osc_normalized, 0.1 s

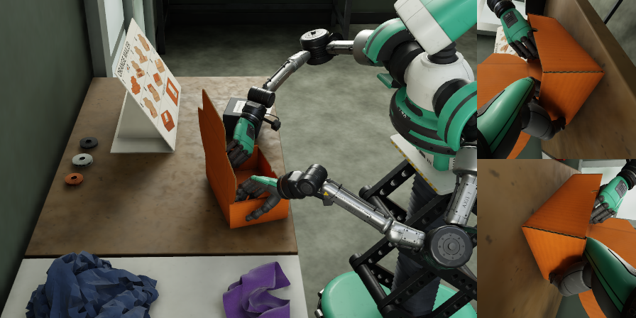R 571 -166 34, 76 -5 -65, -1 100 -8, 4, tips 15 39 123, 20 58 124, 4 58 125, -12 58 121, -27 58 109. L 566 66 35, 67 1 -74, -5 100 -3, 20, tips 15 -32 123, 21 -69 125, 4 -67 125, -13 -64 122, -27 -66 109. Base. Camera 918 1228 1011, -23 -80 -56, -96 27 1

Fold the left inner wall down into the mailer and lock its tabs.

[0.000, 0.000, 0.000, 0.000, 0.000, 0.000, 1.00, 0.000, 0.000, 0.000, 0.000, 0.000, 0.000, 0.000, 0.000, 0.000, 0.000, 0.000, 0.000, 0.000, 0.000, 0.000, -0.001, 0.005, 0.008, -0.048, -0.012, -0.001, 0.91, 0.006, -0.011, 0.000, 0.000, 0.000, 0.000, 0.000, 0.000, 0.000, 0.000, 0.000, 0.000, 0.000, 0.000, 0.000, 0.000, 0.000, 0.000]
